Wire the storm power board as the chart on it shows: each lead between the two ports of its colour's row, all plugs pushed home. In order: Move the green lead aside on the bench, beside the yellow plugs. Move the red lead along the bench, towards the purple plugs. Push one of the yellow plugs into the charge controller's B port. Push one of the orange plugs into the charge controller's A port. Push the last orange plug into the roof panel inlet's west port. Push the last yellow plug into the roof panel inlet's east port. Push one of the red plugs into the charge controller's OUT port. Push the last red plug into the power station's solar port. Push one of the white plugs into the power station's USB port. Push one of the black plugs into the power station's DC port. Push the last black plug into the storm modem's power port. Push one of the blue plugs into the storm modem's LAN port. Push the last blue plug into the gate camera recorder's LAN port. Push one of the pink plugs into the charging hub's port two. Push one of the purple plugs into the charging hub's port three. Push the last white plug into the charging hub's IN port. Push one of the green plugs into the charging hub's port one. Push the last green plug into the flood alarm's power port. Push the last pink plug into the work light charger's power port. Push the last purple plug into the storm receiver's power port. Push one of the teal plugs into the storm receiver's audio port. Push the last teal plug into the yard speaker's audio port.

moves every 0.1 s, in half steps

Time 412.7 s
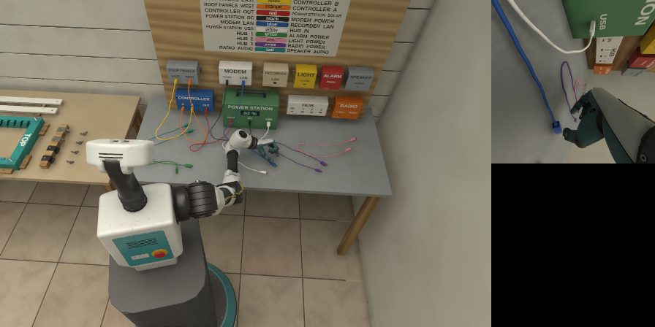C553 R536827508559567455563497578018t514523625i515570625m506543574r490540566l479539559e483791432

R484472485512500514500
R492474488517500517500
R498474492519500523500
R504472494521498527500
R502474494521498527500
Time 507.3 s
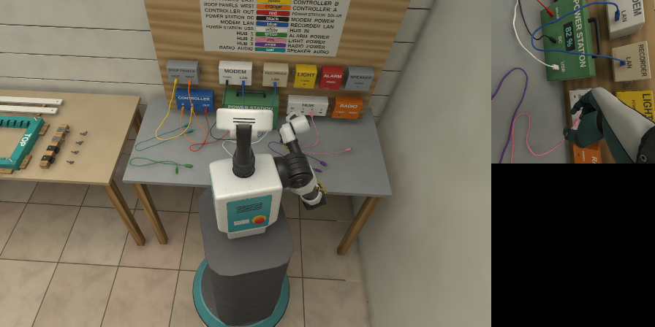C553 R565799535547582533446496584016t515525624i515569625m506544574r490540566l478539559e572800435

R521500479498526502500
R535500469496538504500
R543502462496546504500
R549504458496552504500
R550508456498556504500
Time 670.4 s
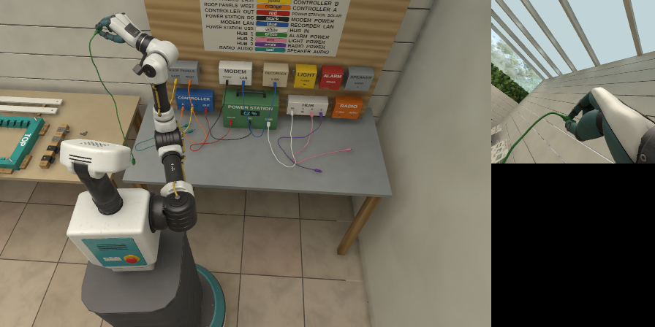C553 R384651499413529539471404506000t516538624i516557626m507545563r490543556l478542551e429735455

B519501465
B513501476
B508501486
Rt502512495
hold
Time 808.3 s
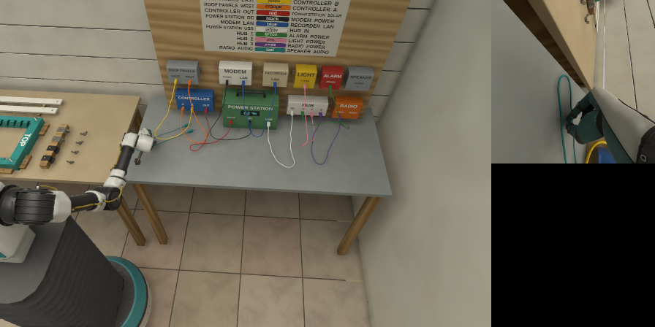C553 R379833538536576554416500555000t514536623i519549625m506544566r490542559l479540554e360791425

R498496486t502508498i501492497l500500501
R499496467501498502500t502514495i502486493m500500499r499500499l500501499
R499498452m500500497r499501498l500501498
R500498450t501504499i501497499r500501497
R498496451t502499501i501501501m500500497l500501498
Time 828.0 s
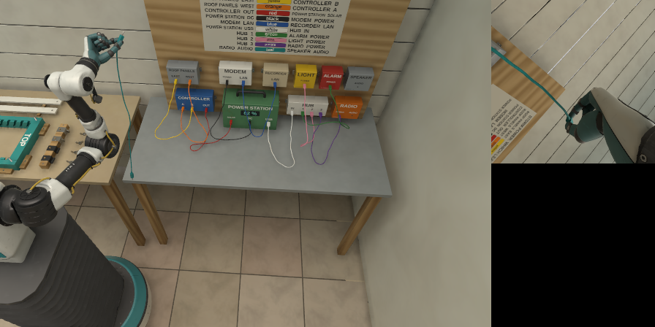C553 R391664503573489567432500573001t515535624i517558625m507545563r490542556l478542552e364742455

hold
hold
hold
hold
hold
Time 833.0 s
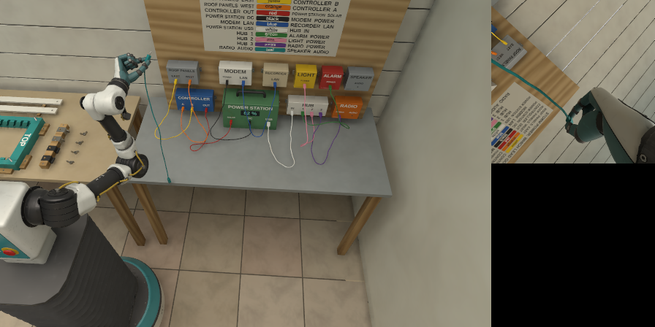C553 R412682501573489567432500573001t515535624i517558625m507545563r490542556l478542552e391761445

B501462499
B500460500
B500457500
B500456500
B500453500
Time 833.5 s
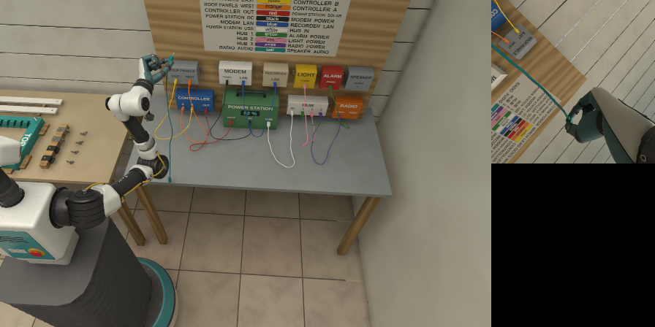C553 R431682500573489567432500574001t515535624i517558625m507545563r490542556l478542552e412761445

B500452500
B500449500
B500448499
B501446499
B501444500
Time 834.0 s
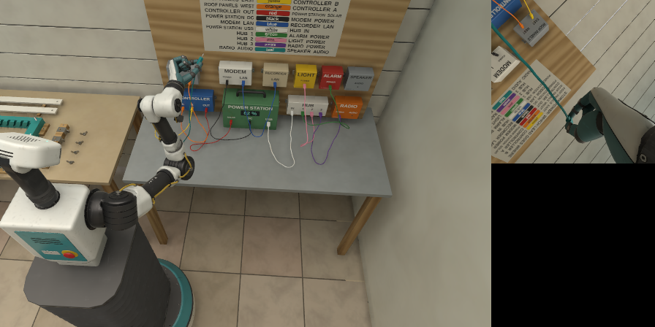C553 R459682499573489567432500574001t515535624i517558625m507545563r490542556l478542552e438761444

B500443500
B500442500
B500441500
B500439500
B500438499
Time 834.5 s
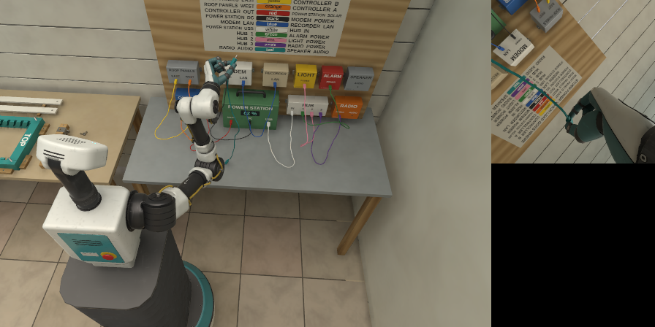C553 R489682498573489567432500574001t515535624i517558625m507545563r490542556l478542552e468761443

B501438499
B501438500
B500436500
B500437500
B500437499
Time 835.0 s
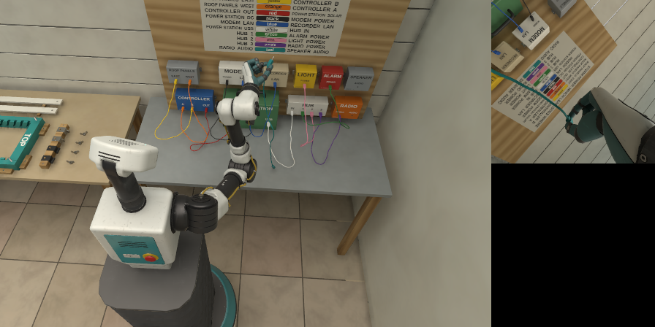C553 R522682497573489567432500574001t515535624i517558625m507545563r490542556l478542552e500761441

B501437500
B500436500
B500437500
B500437499
B501438499
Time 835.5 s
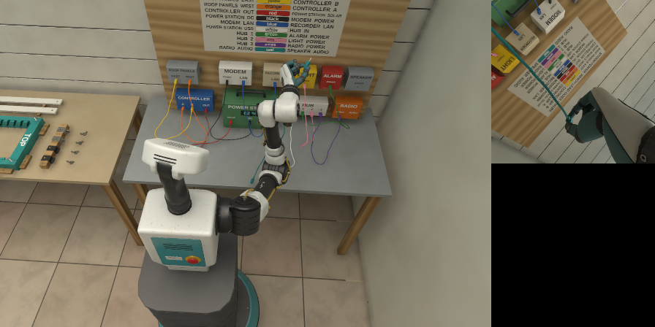C553 R551682496573489567433500574001t515535624i517558625m507545563r490542556l478542552e532761440

B501440500
B500440500
B500441500
B500442500
B500444500
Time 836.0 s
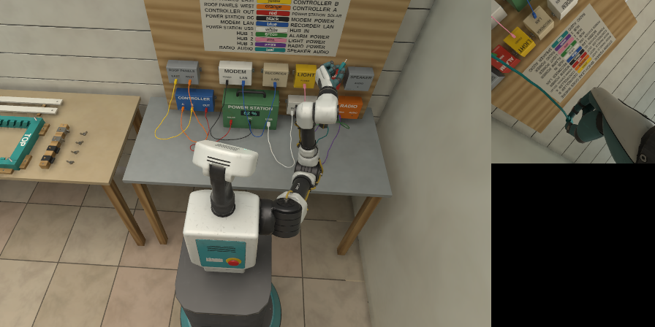C553 R584682494573489567433500574001t515535624i517558625m507545563r490542556l478542552e563761439

B500445499
B501446499
B501449500
B500451500
B500453500
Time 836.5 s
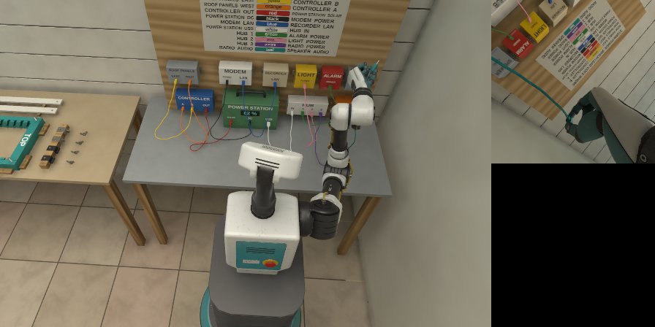C553 R612682493573489567433500574001t515535624i517558625m507545563r490542556l478542552e590761438

B500455500
B500457500
B500459500
B500461499
B500464499
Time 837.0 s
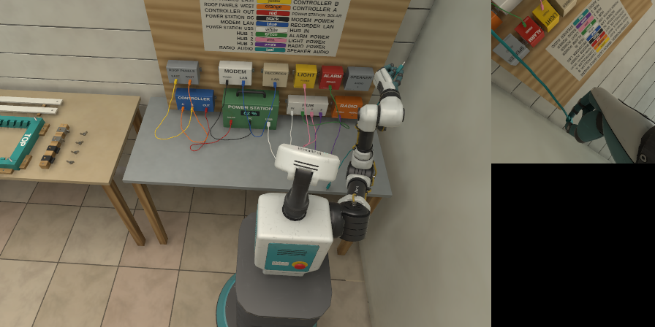C553 R634682492574489567433500574001t515535624i517558625m507545563r490542556l478542552e611761437

B500466500
B501469500
B501472500
B500475500
B500478500
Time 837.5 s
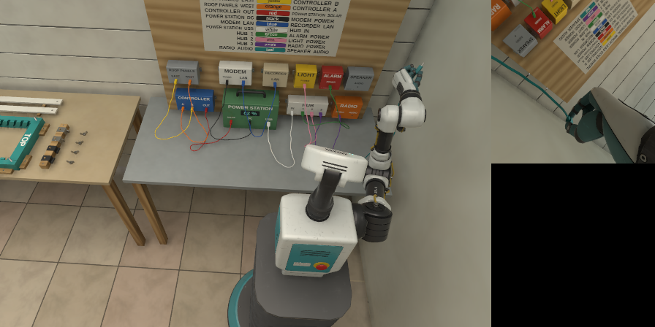C553 R649682492574489567433500574001t515535624i517558625m507545563r490542556l478542552e627761436

B500480500
B500483500
B500487500
B500490500
B500493500
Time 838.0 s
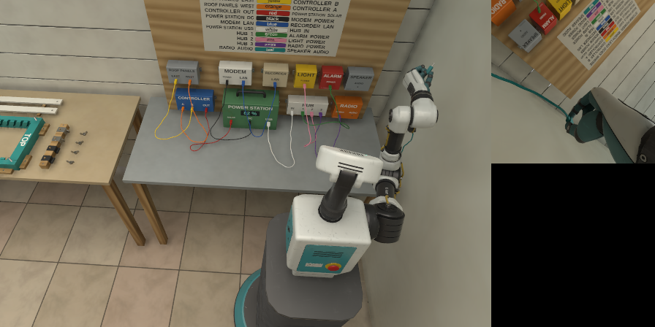C553 R657682491574489567433500574001t515535624i517558625m507545563r490542556l478542552e635761436

B500496500
hold
hold
hold
hold
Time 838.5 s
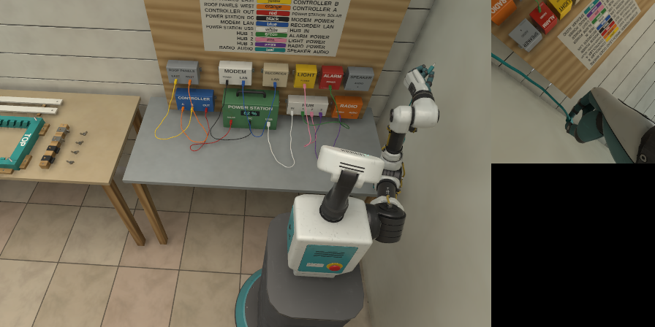C553 R658682491574489567433500574001t515535624i517558625m507545563r490542556l478542552e636761436

hold
hold
hold
hold
hold
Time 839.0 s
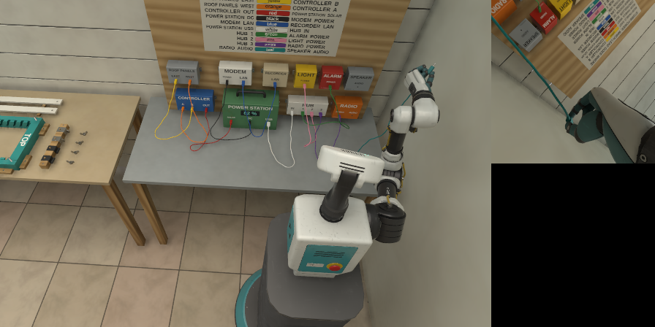C553 R658682491574489567433500574001t515535624i517558625m507545563r490542556l478542552e636761436

hold
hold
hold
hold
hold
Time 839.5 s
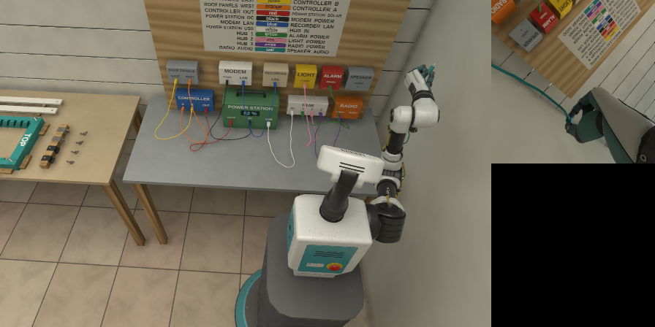C553 R658682491574489567433500574001t515535624i517558625m507545563r490542556l478542552e636761436

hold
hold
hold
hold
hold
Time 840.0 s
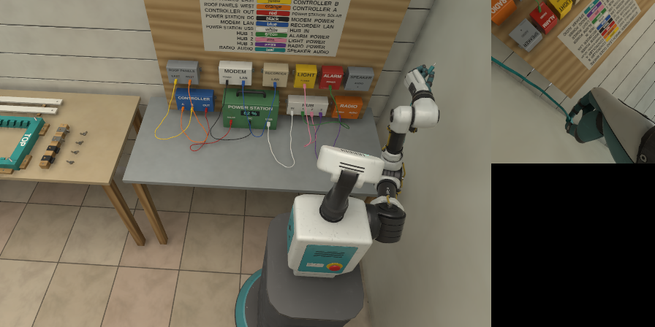C553 R658682491574489567433500574001t515535624i517558625m507545563r490542556l478542552e636761436

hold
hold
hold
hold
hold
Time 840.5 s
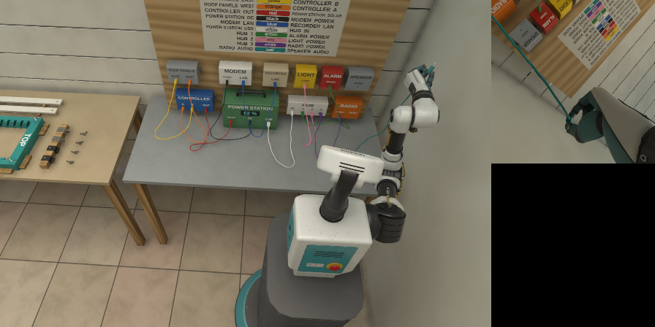C553 R658682491574489567433500574001t515535624i517558625m507545563r490542556l478542552e636761436

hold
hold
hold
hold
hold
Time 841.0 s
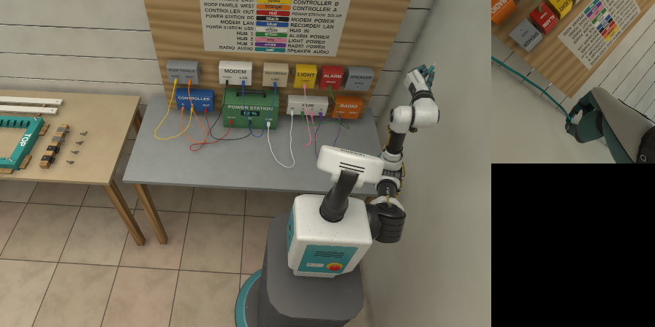C553 R658682491574489567433500574001t515535624i517558625m507545563r490542556l478542552e636761436

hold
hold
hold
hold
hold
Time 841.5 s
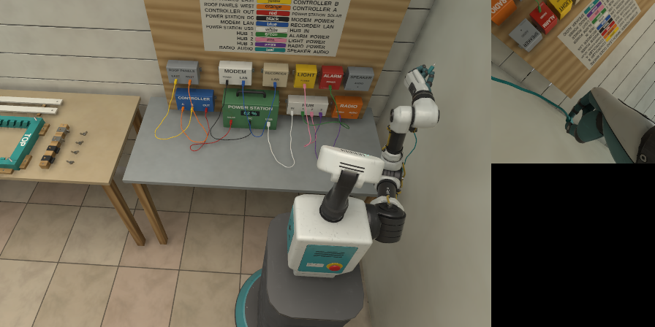C553 R658682491574489567433500574001t515535624i517558625m507545563r490542556l478542552e636761436

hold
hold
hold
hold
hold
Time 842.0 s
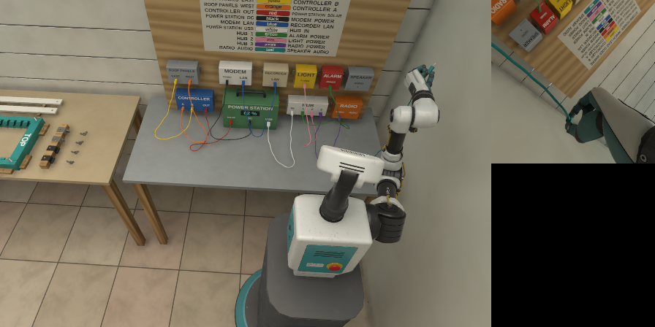C553 R658682491574489567433500574001t515535624i517558625m507545563r490542556l478542552e636761436

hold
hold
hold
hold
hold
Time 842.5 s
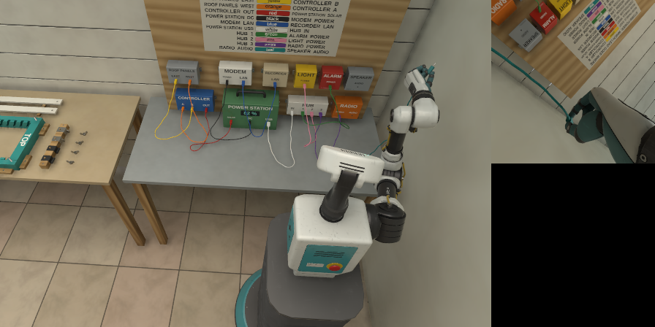C553 R658682491574489567433500574001t515535624i517558625m507545563r490542556l478542552e636761436

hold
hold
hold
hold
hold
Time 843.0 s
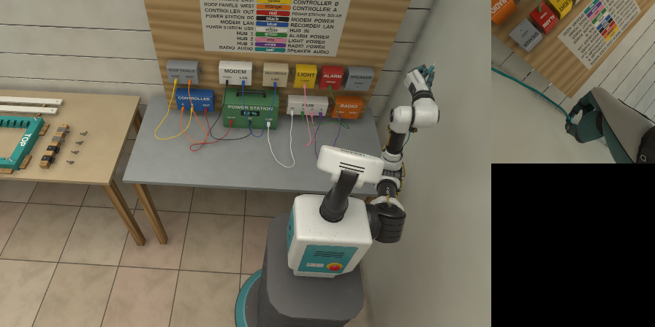C553 R658682491574489567433500574001t515535624i517558625m507545563r490542556l478542552e636761436

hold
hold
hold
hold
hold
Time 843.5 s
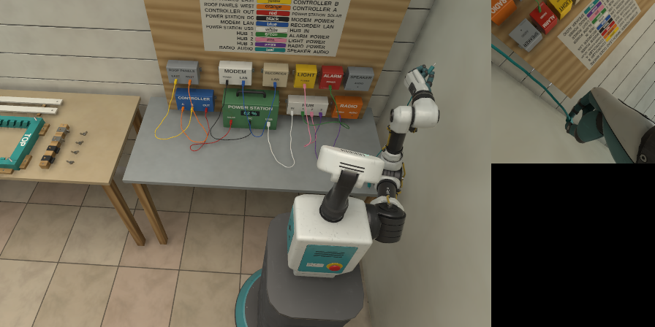C553 R658682491574489567433500574001t515535624i517558625m507545563r490542556l478542552e636761436

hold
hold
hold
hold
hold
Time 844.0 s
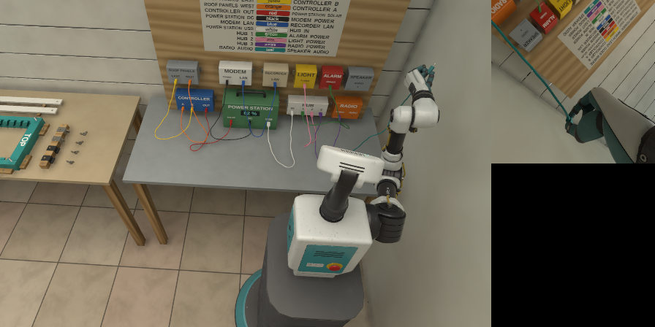C553 R658682491574489567433500574001t515535624i517558625m507545563r490542556l478542552e636761436

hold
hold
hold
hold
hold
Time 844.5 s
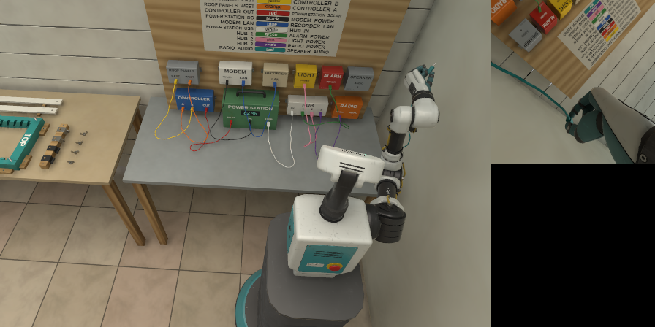C553 R658682491574489567433500574001t515535624i517558625m507545563r490542556l478542552e636761436

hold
R495496506
R496494516
R497494524
R498494528
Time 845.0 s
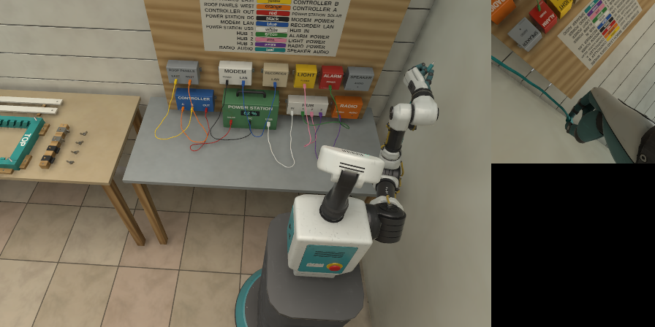C553 R658682494574489567433500574001t515535624i517558625m507545563r490542556l478542552e634760437

R499496532
R500498535
R498500536
R499502538
R498504540
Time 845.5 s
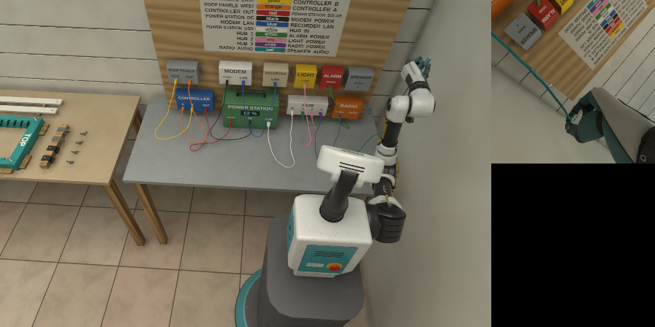C553 R659683503574489567433500574001t515535624i517558625m507545563r490542556l478542552e630760439

R497506545
R496510547
R494510548
R494508542
R493506538
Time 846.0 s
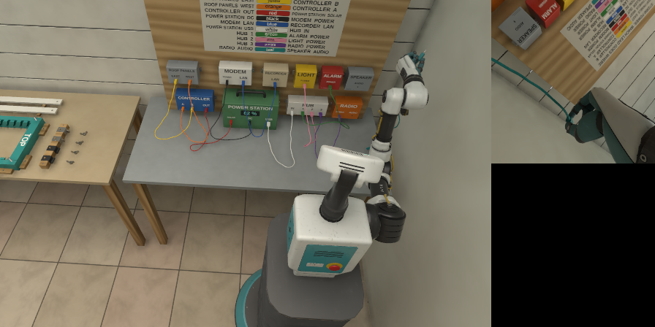C553 R658685516574489567433500574001t515535624i517558625m507545563r490542556l478542552e625760440

R493508533
R494508529
R495510525
R494510521
R494510516
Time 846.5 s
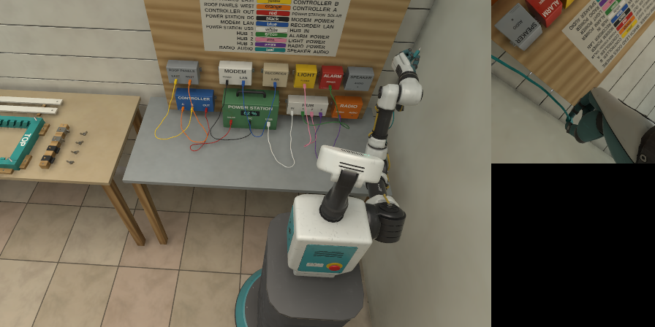C553 R658689523574489567433500574001t515535624i517558625m507545563r490542556l478542552e622760441

R497506509
R497500503
hold
hold
hold
